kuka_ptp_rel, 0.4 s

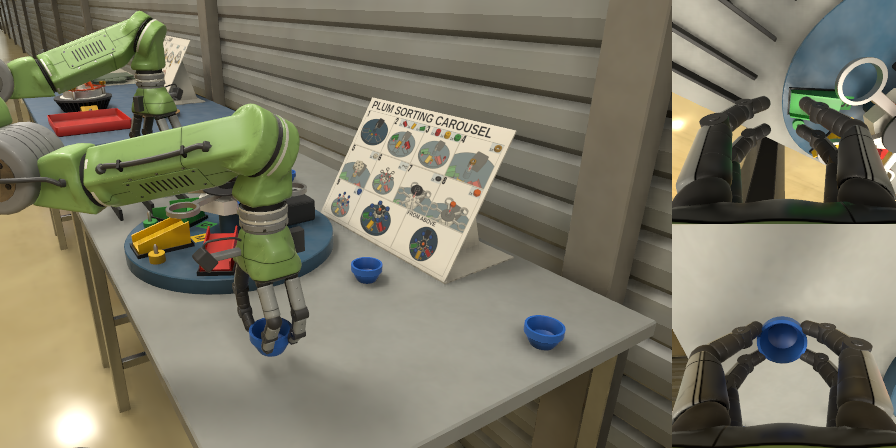R joints 36 -2 31 74 134 129 8, 414 -443 78, 0 0 -100, 1 100 0, 40, tips 19 -30 145, 18 26 146, -18 25 145, -18 -29 146. L joints 0 -25 71 64 126 140 -113, 455 197 163, 0 0 -100, 51 -86 0, 31, tips 19 24 147, 18 -23 146, -18 -24 147, -18 23 147. Torso joints 808. Base. Camera 159 -1019 489, 49 78 -39, 85 -53 0

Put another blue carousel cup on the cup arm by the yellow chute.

R: PTP_REL {A1 -0.97, A2 -0.92, A3 0.68, A4 0.78, A5 -0.64, A6 0.94, A7 -0.14}
R: GRIP(25.1)
L: PTP_REL {A1 0.04, A2 -0.06, A3 0.01, A4 0.05, A5 0.02, A6 -0.01, A7 -0.03}
L: GRIP(31.4)
